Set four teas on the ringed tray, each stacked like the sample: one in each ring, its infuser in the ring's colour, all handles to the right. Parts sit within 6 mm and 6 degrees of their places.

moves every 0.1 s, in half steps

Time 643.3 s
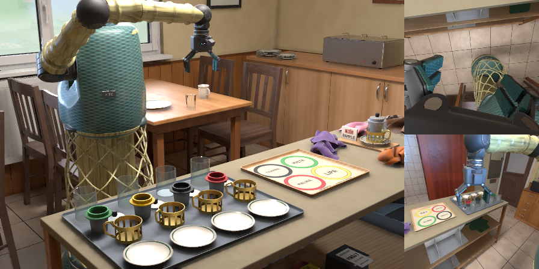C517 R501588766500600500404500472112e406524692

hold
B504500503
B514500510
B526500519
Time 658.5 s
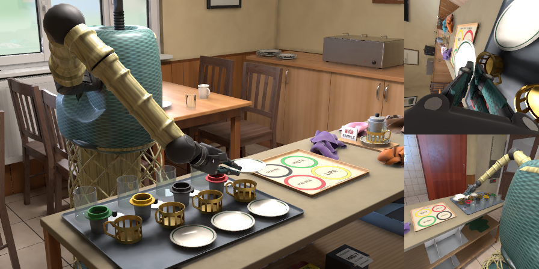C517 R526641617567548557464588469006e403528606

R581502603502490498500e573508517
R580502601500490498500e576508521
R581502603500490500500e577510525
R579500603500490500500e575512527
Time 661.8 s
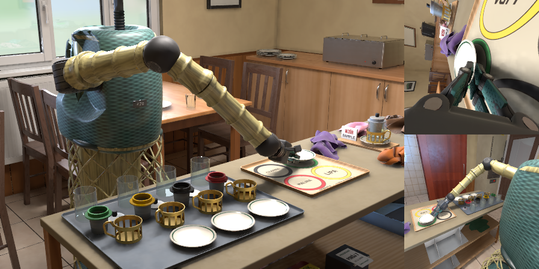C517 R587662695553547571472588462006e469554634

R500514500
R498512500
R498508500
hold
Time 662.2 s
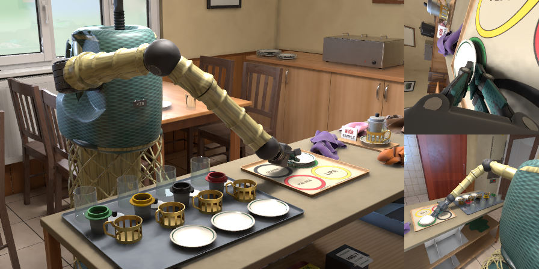C517 R587664695553547571472588462006e470557634

hold
hold
R502496502500500500510
R502492502
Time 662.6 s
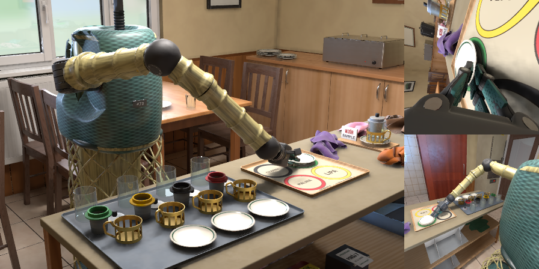C517 R587664695553547571472588462014e470556634

hold
hold
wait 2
R500500502
hold
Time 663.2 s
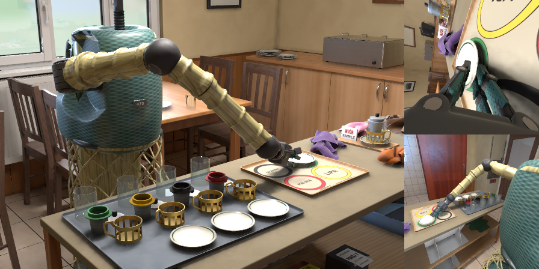C517 R587663695553547571472588462016e470556634

hold
hold
R493496493
R487488484
R484464478
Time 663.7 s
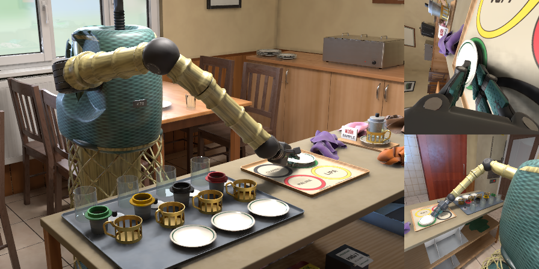C517 R586662694553547571472588462016e468555633

R482444474e475446496
R471432458e464432491
R456436440498500500500
R442448416498502502500
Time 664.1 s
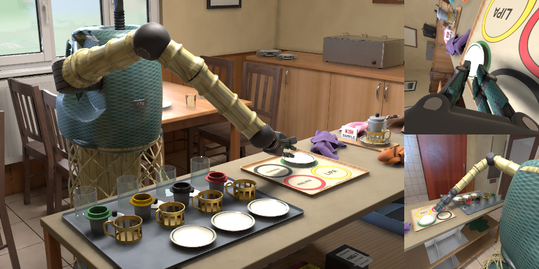C517 R579650685553548570472588462016e460542630

R432466401498504502500
R429478394496504503500e432456468
R427486394495504505500e437460473
R427492394497504505500e439466475
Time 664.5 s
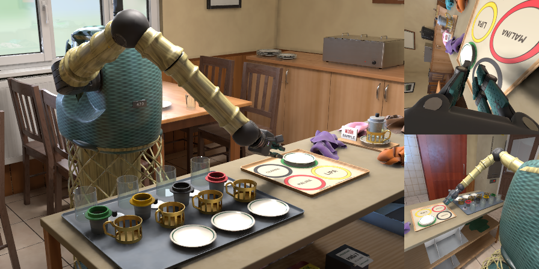C517 R564644663555551567469586460016e445532623

R427494392497504505500
R426494390495504505500
R426494390495506505500
R425496392495506505500
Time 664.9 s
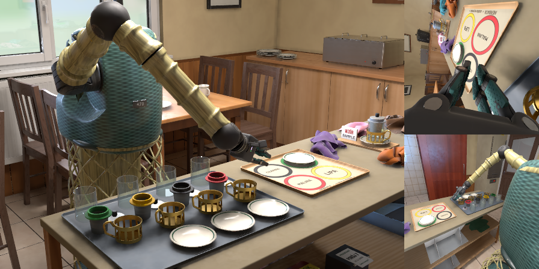C517 R548642640556554563464584459016e432527617

R425496392495504505500e449478486
R427494392495504505500e456480489
R427494392497504505500e453486487
R426494390495506505500
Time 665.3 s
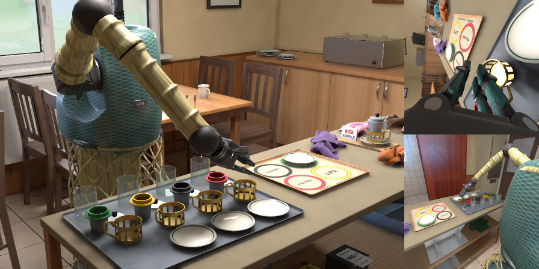C517 R532641617557557559461582458016e420523614

R426496388495506507500
R426496390495506507500
R429494394497504505500
R427494394497504505500e466502487
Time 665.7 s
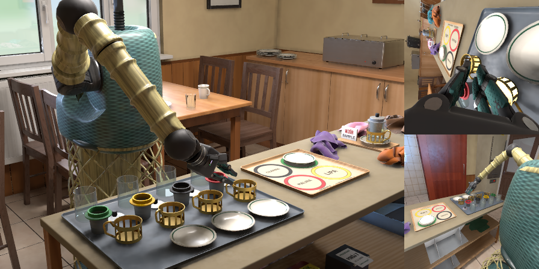C517 R516640594557561555456579458016e410522611

R427494392495506505500e470502488
R429494392495506505500e470508486
R427494392495506505500e471514484
R427498392495506505500
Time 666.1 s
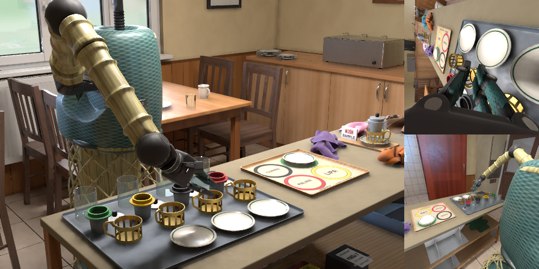C517 R500638570557565550451576457016e403524608

R427500394495506505500
R427510394497504505500
R430524398497504505500
R440550410497504505500
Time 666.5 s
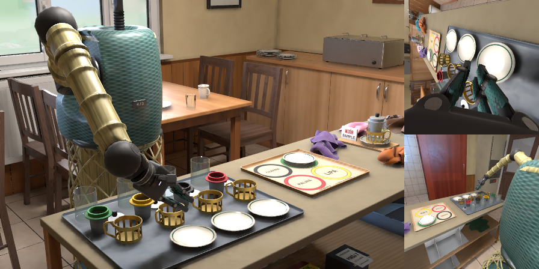C517 R484640547557568546448573457016e397532603

R451566429
R469568456498502502500
R487558480e510544486
R497538496
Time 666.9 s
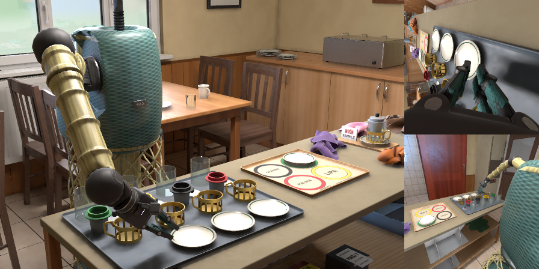C517 R476654536556569545446572457016e397545598

R502520500
hold
hold
hold
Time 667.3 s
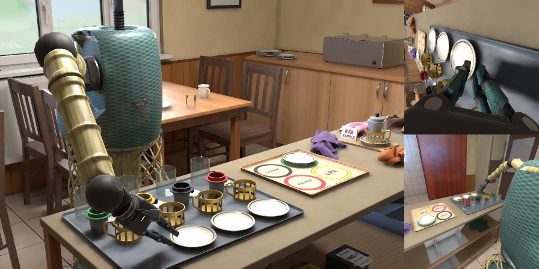C517 R476657536556569545446572457016e398547597

hold
hold
R500500502
hold
R500498502
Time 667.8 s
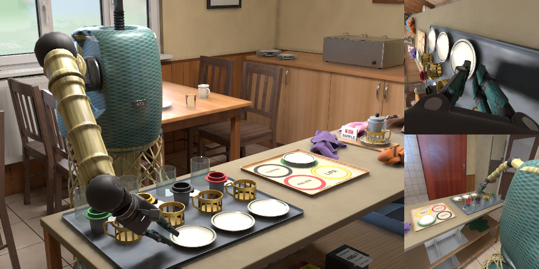C517 R476657536556569545446572457016e398547597

hold
hold
hold
R509512509
R517524516
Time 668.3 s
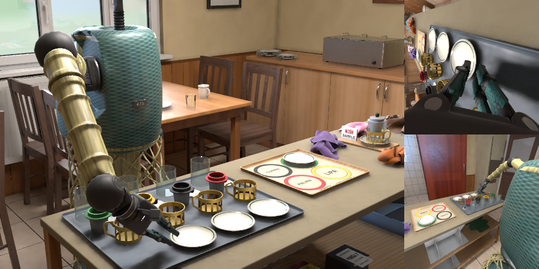C517 R477657537556569545446572457016e398547597

R517528518
R514524514
R514516512
R514510510
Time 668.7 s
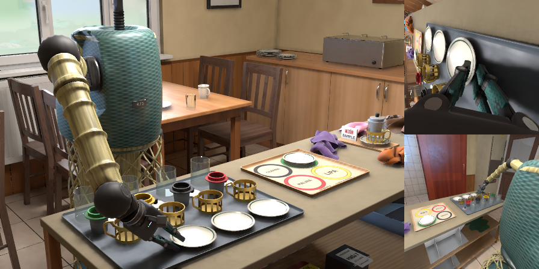C517 R480663540556569545446572457016e400549597

R511504508
R507500507
R505498505
hold
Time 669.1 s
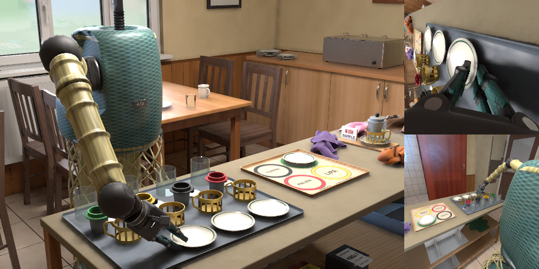C517 R482663541556569545446572457016e401549597

hold
R500498500500500500484
hold
hold
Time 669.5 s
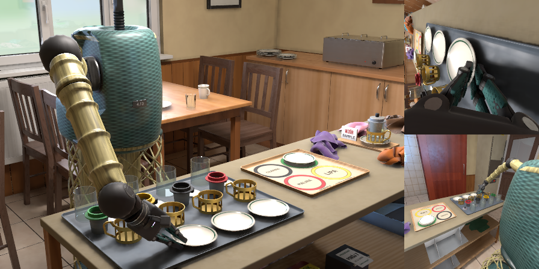C517 R482663541557569545446572457008e401549597

hold
hold
hold
R500490502505500493500
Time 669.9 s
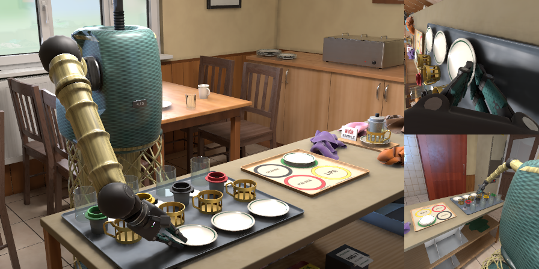C517 R482663541557569545446573457007e401549597

R500476502512500486500
R500460502520500475500
R507446505525500468500
R524444523519500477500
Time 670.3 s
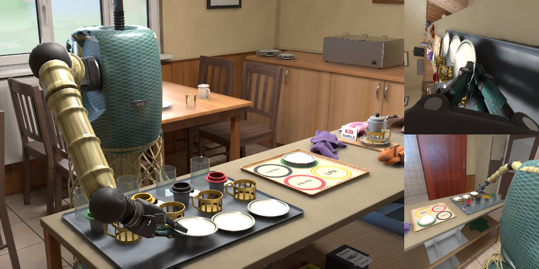C517 R483655542567552553460586468005e393554594

R545450546
R570458572502500498500e519448517
R582472588e531452519
R589484593e537460519
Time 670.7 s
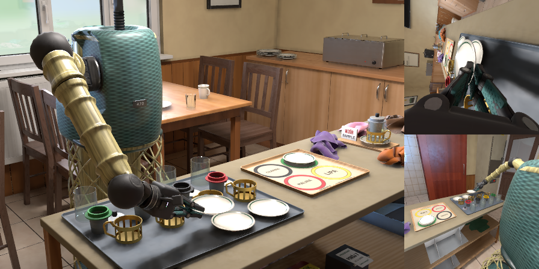C517 R496647555569547555463588471005e396546597

R591492591e539470518
R589496593e543476518
R590494595e543480518
R589494593e547482519
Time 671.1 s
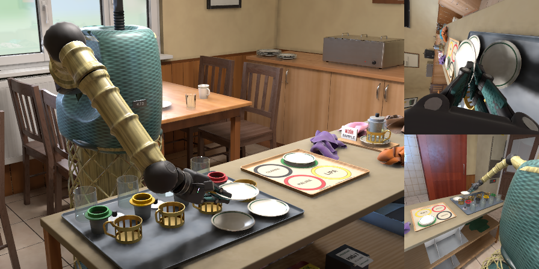C517 R516646575569547555463588471005e405540601

R591496593e550486521
R591498593e552492520
R591496593e552494520
R589496593e554496522
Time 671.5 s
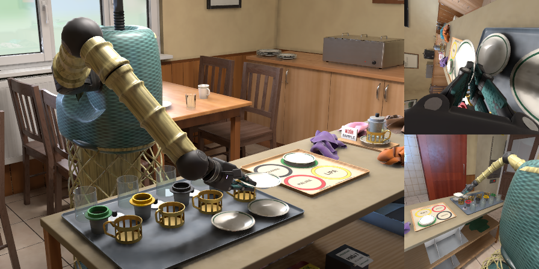C517 R536645595569547555463588471005e417538605

R589496593e556498524
R590498595e559502525
R589496593e561504527
R589496593e563506531
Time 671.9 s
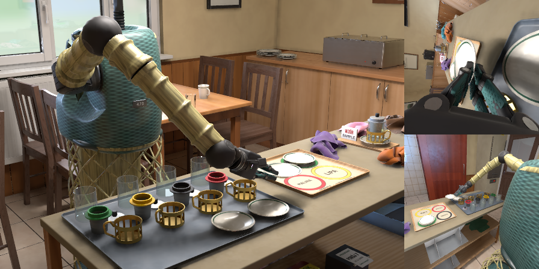C517 R555645615569547555463588471005e430537611

R591496593e564508533
R591496593e566512534
R591496591e564512537
R591496593e565514541
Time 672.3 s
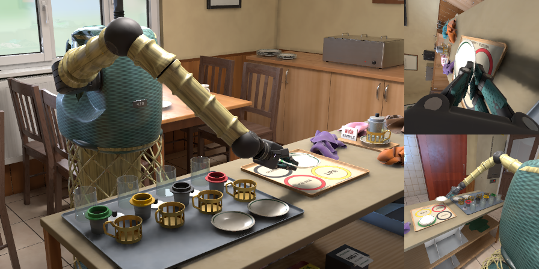C517 R575644635569547555463588471005e445539619

R591498593e568518544
R591500593e570522548
R591506593e570528550
R586516588e568538548
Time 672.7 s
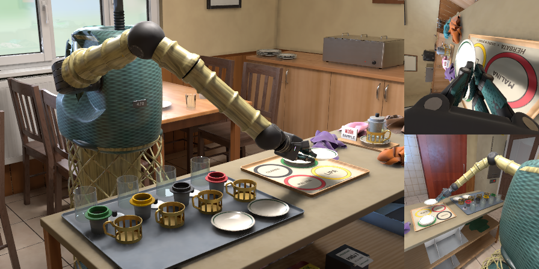C517 R594645655568547555463588471005e460543630

R579528577e562544545
R557536556e545548529
R533538531e528544514
R514528512e512532502
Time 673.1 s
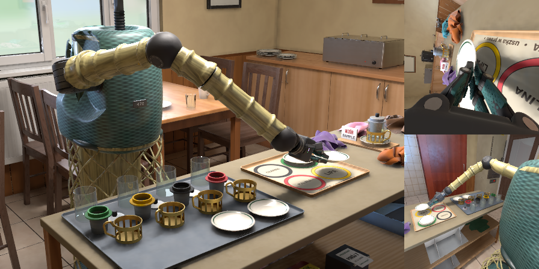C517 R607652668569547555463588471005e471552638

R505518503e504520497
Re500508498
hold
hold
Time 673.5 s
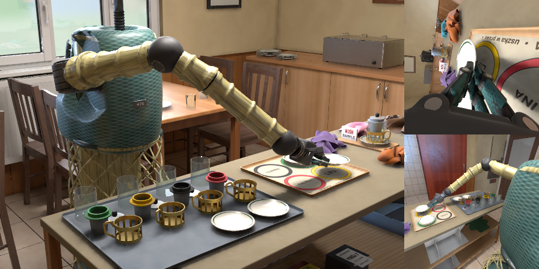C517 R608654669569547555463588471005e472554638

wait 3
R498500498
hold
R500500498
hold
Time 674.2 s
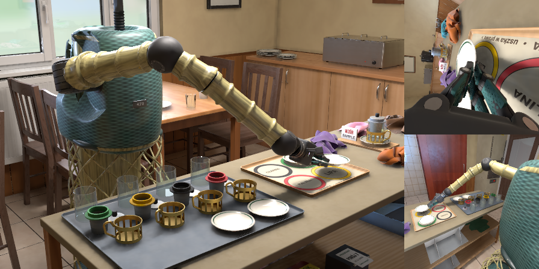C517 R608654668569547555463588471005e472555637

hold
R498516500500500498500
R498532500
R500536500
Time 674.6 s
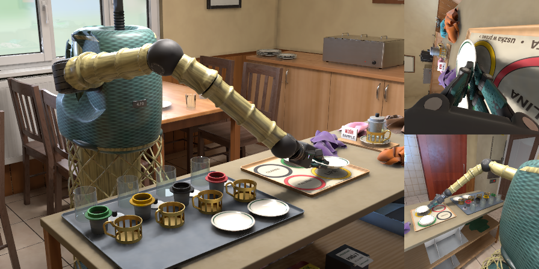C517 R607658668569547555464588471005e472558637

R500528500
R498520502
R498516502
R500510500
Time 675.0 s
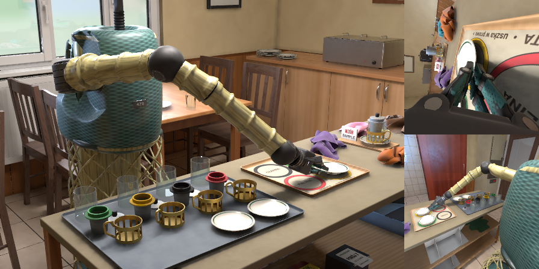C517 R607663668569547555464588471005e473562636

R500506500
hold
hold
hold
R502498502498500500510
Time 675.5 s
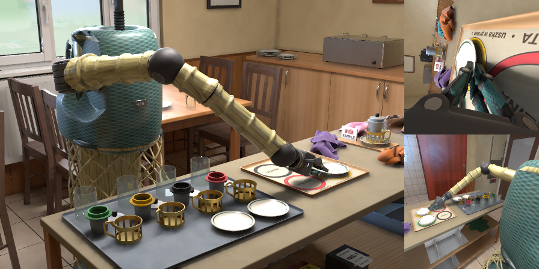C517 R607664668569546555464589471005e473563635

R502494502
R502494502
hold
hold
hold
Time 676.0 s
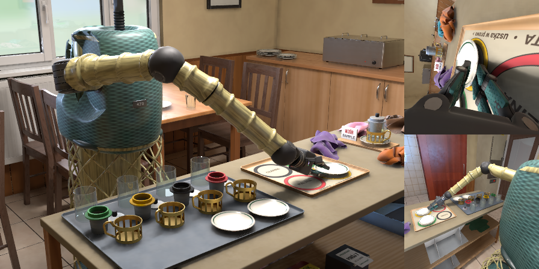C517 R608663668569547555464588470016e473562636

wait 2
R493496495
R486488490
R481470485
R477452481e478452491
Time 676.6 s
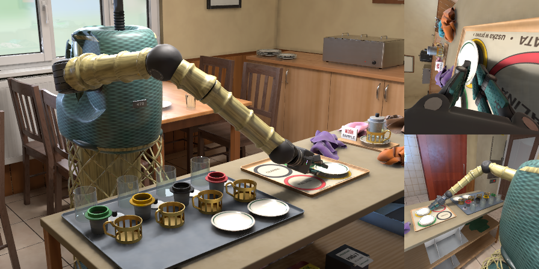C517 R605660666569547555464588470016e470559634

R467448467500500502500e470444486
R452454451e460444480
R434466429499500504500
R422474415497500505500
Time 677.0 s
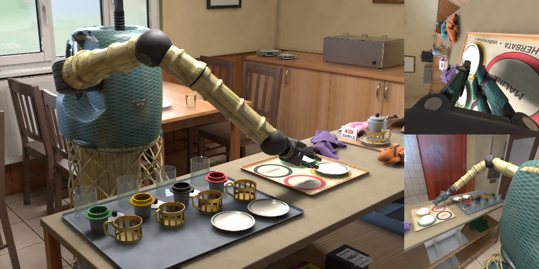C517 R595651656569548554462588470016e462547630

R417484410497498505500
R415492406495498507500
R415496406495498507500e450462477
R414496404495500507500e452464479
